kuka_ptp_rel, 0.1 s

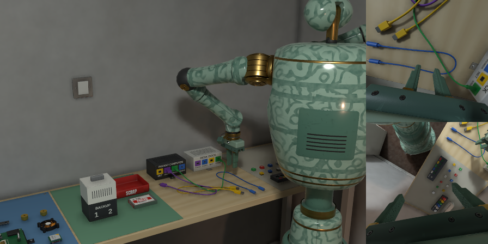R joints 119 1 -109 102 136 -81 115, 344 55 366, 0 0 -100, 0 100 0, 110. L joints 66 73 -113 115 70 -59 31, 277 368 78, 0 0 -100, 66 75 0, 29. Torso joints 425. Base. Camera -1538 72 812, 92 27 -28, 27 -96 -1

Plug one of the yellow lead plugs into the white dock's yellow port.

L: PTP_REL {A1 -0.97, A2 -0.05, A3 -0.88, A4 2.05, A5 -3.17, A6 -0.41, A7 -5.73}
